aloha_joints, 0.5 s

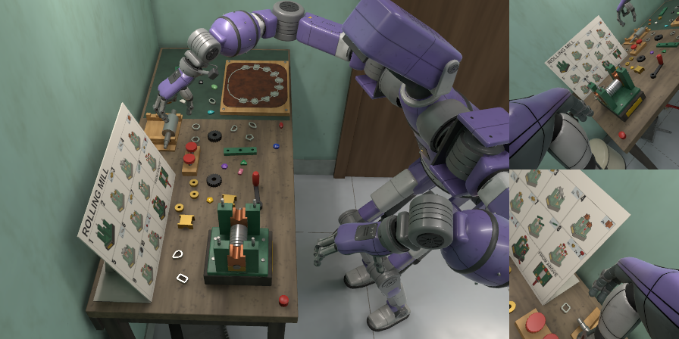R joints 130 59 -89 82 78 -62 26, 649 -343 179, 0 1 -100, 100 0 0, 51, tips 15 13 124, 24 80 126, 6 80 125, -10 40 66. L joints 132 84 -71 113 107 -78 -7, 448 310 272, 0 0 -100, -77 64 0, 96, tips 15 12 123, 21 -106 124, 4 -106 125, -13 -107 122. Torso joints 317. Base. Camera 795 715 1095, -23 -63 -74, -94 35 -1
[2.303, 1.468, -1.234, 1.971, 1.872, -1.364, -0.127, 1.00, 0.015, 0.012, 0.123, 0.021, -0.106, 0.124, 0.004, -0.106, 0.125, -0.013, -0.107, 0.122, 2.262, 1.027, -1.560, 1.424, 1.353, -1.085, 0.449, 0.54, 0.015, 0.013, 0.124, 0.024, 0.080, 0.126, 0.006, 0.080, 0.125, -0.010, 0.040, 0.066, 0.317, 0.000, 0.000, 0.000]

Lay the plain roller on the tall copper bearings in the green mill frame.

[2.300, 1.469, -1.237, 1.972, 1.871, -1.360, -0.129, 1.00, 0.015, 0.012, 0.123, 0.021, -0.106, 0.124, 0.004, -0.106, 0.125, -0.013, -0.107, 0.122, 2.104, 1.027, -1.617, 1.175, 1.207, -0.927, 0.650, 0.54, 0.015, 0.013, 0.124, 0.024, 0.080, 0.126, 0.006, 0.080, 0.125, -0.010, 0.040, 0.066, 0.319, 0.000, 0.000, 0.000]
